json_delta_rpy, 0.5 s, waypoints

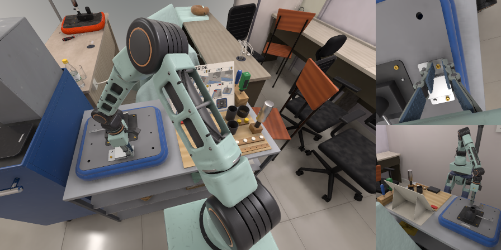R 427 306 92, 0 -2 -100, -100 -1 1, 20. Base. Camera -6 118 773, 61 -14 -78, -23 -97 0

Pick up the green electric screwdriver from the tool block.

{"arm": {"position": {"x": 15.2, "y": -35.9, "z": 39.5}, "rotation": {"roll": 2.0, "pitch": 0.0, "yaw": -4.8}}, "base": {"forward": 0.2, "left": 0.4, "turn_left": 0.0}}
